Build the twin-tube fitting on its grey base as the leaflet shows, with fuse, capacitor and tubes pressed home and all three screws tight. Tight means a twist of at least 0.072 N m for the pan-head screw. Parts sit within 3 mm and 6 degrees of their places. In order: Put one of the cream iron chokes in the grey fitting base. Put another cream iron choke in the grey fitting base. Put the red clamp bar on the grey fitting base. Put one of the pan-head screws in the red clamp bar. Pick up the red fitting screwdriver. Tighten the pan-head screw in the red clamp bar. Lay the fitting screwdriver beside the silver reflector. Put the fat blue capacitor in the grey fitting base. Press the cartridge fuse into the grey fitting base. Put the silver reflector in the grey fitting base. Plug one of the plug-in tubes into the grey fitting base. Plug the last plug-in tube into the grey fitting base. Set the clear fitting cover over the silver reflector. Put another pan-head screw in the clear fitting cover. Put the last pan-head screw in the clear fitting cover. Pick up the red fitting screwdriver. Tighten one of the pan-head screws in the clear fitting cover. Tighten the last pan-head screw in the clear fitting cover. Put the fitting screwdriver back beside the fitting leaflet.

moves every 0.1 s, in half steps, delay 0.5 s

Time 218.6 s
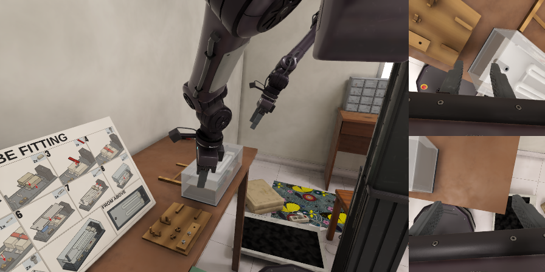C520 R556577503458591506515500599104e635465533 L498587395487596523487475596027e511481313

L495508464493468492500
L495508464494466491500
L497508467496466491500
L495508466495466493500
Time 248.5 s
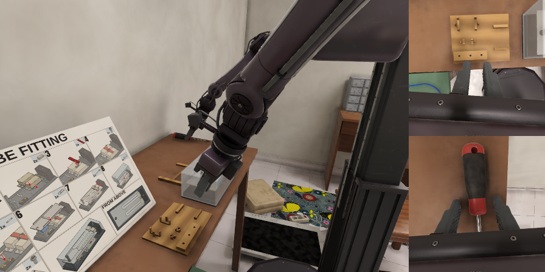C520 R479610542454588514529500596048e564495526 L499576367464591522551500586018e541464294

R502498500
hold
hold
hold
hold
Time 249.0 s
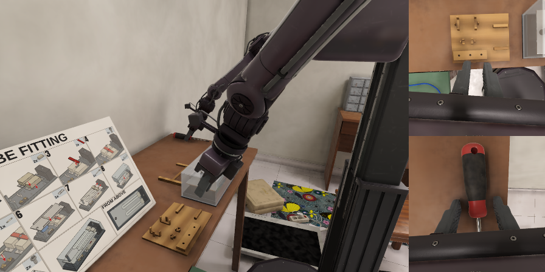C520 R479611542454588514529500596048e564495526 L499576367464591522551500586018e541464294

hold
hold
hold
R504468489500496502500 L493480523510504492534
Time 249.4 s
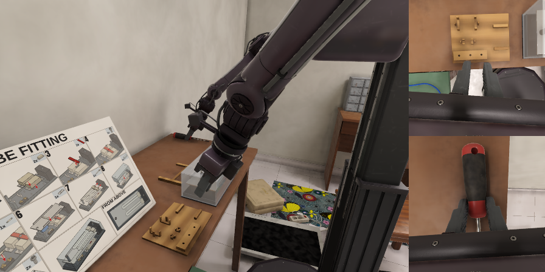C520 R479611542454588514529500596027e564495526 L499576367464591522551500586018e541464294

R505438475500490502500 L484458546520508482500
R506430454497478504500 L481448553525510479500
R507440430495468505500 L481448553527512477500
R509452416495464505500 L481446553527512477500
R509458410496462507500 L478444555527512477500
R509462408498462510500 L478446555527510477500
R509462408498464512500 L478444555527510479500
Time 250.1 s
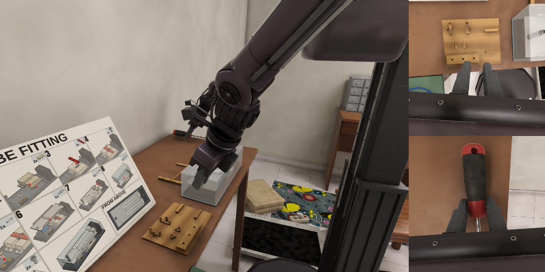C520 R479602538453587512524500597027e569488533 L497571374473591532554487583029e540463294

R511464408497464514500 L480444555529510479500
R511462410497466514500e503488505 L480444555529510479500
R511462410497466516500e499488504 L480444555529512479500
R511462410498466518500 L482448557529510479500
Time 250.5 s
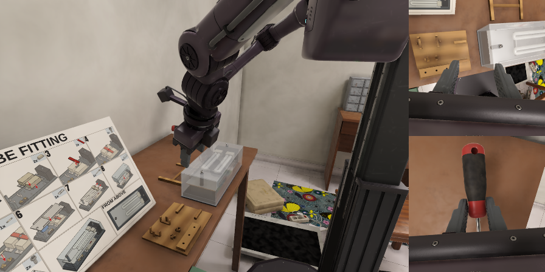C520 R480593522448585497499503600027e573484537 L493560384490586550557464574052e536462295

R511462410500468518500 L487462563524508483500e456504536
R511460410500468520500 L494476560519506488500
R513462411499468522500 L498488536
R515462411499470522500 L502496511504500499500
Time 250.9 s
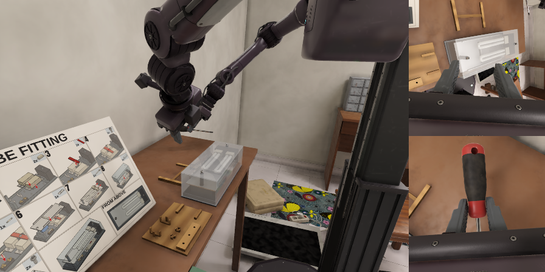C520 R482584499443579479469503595027e576480539 L487547398510572569553438557052e527462301

R513460409499472524500
R511460408501472525500
R511462410501474527500
R510462412500474529500
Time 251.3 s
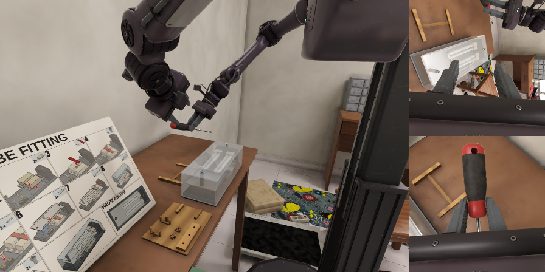C520 R484576479439570464446496584027e576480539 L484540411522558578548423543052e519464307

R512460413502476529500e473512484 L502500502
R512460415502478529500
R513460417500478529500
R514466425501482527500
